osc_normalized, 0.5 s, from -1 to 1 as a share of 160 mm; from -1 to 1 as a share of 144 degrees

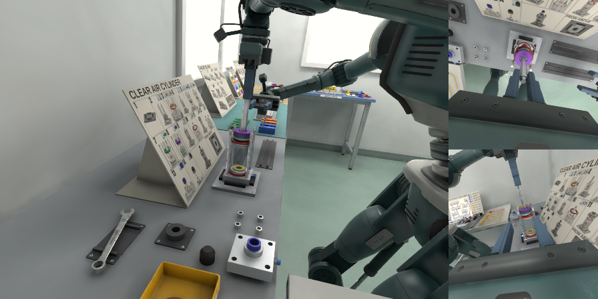R 424 -256 967, 12 99 -1, 99 -12 0, 40. L 443 -64 1036, 1 0 -100, -5 -100 0, 15. Base. Camera 376 608 1143, 16 -92 -37, -98 -20 7

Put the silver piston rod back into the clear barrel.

[0.000, 0.000, 0.000, 0.000, 0.000, 0.000, 0.27, 0.001, -0.001, -0.203, 0.000, 0.000, 0.000, 1.00, 0.000, 0.000, 0.000]
